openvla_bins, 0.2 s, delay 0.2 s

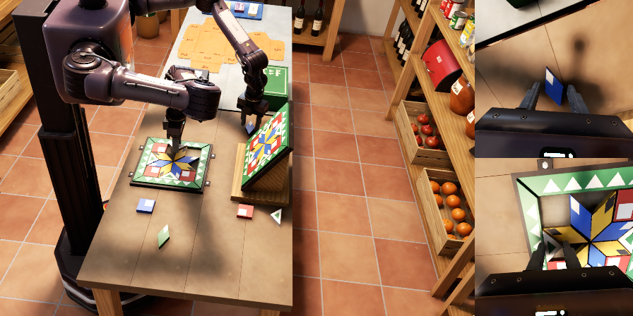R -216 -45 1569, -8 74 67, -9 67 -74, 33. L 51 -129 1706, -7 73 68, 87 37 -31, 50. Base. Camera 1073, 7 -74 -67

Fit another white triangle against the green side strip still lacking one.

128 129 128 128 128 128 110 128 128 128 128 128 128 63 128 128 128
